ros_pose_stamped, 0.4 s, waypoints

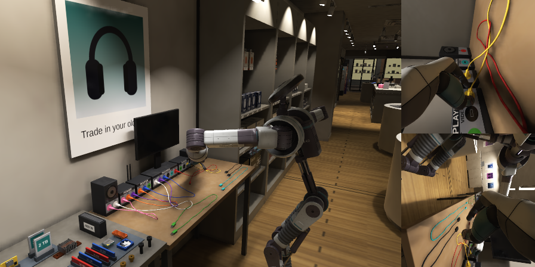R 417 -342 138, 61 44 -66, -50 86 12, 16, tips 21 33 153, 23 84 155, 9 54 92. L 827 -49 57, 80 -4 -60, -6 99 -14, 15, tips 21 -33 153, 23 -82 155, 9 -54 86. Base. Camera -318 1760 835, 49 -84 -24, -86 -50 1
right_pose: {position: {x: 0.4174, y: -0.3417, z: 0.1377}, orientation: {x: -0.215, y: 0.886, z: 0.157, w: 0.380}}
right_gripper: {position: 0.0159}
right_thumb: {thumb_x: 0.0210, thumb_y: 0.0326, thumb_z: 0.1531}
right_index: {index_x: 0.0232, index_y: 0.0836, index_z: 0.1545}
right_middle: {middle_x: 0.0088, middle_y: 0.0542, middle_z: 0.0924}
left_pose: {position: {x: 0.8268, y: -0.0490, z: 0.0568}, orientation: {x: -0.059, y: 0.893, z: -0.051, w: 0.444}}
left_gripper: {position: 0.0148}
left_thumb: {thumb_x: 0.0208, thumb_y: -0.0327, thumb_z: 0.1533}
left_index: {index_x: 0.0229, index_y: -0.0819, index_z: 0.1546}
left_middle: {middle_x: 0.0090, middle_y: -0.0541, middle_z: 0.0863}
base: {forward: 0.0000, left: 0.0000, turn_left: 0.000}

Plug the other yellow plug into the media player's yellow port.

right_pose: {position: {x: 0.4174, y: -0.3418, z: 0.1374}, orientation: {x: -0.215, y: 0.886, z: 0.157, w: 0.379}}
right_gripper: {position: 0.0161}
right_thumb: {thumb_x: 0.0213, thumb_y: 0.0323, thumb_z: 0.1531}
right_middle: {middle_x: 0.0088, middle_y: 0.0542, middle_z: 0.0926}
left_pose: {position: {x: 0.8197, y: -0.0462, z: 0.0540}, orientation: {x: -0.035, y: 0.911, z: -0.051, w: 0.408}}
left_gripper: {position: 0.0123}
left_thumb: {thumb_x: 0.0209, thumb_y: -0.0352, thumb_z: 0.1535}
left_index: {index_x: 0.0229, index_y: -0.0814, index_z: 0.1549}
left_middle: {middle_x: 0.0081, middle_y: -0.0541, middle_z: 0.0923}
base: {forward: 0.0001, left: 0.0000, turn_left: 0.000}
